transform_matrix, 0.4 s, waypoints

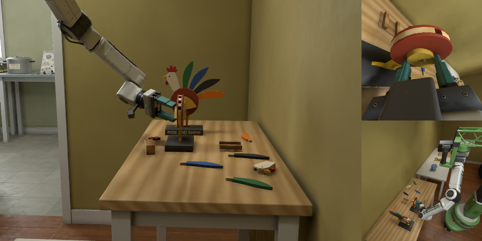R 650 363 931, 82 -52 -23, -1 -41 91, 50. Base. Camera 767 -1060 1175, -6 98 -19, 100 6 0
matrix: 0.566 -0.005 0.824 0.650 0.751 -0.409 -0.518 0.363 0.340 0.913 -0.227 0.931; gripper: 0.050
base: 0.000 0.000 0.000

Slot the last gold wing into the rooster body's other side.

matrix: 0.567 -0.003 0.824 0.650 0.751 -0.409 -0.518 0.363 0.339 0.912 -0.230 0.930; gripper: 0.063
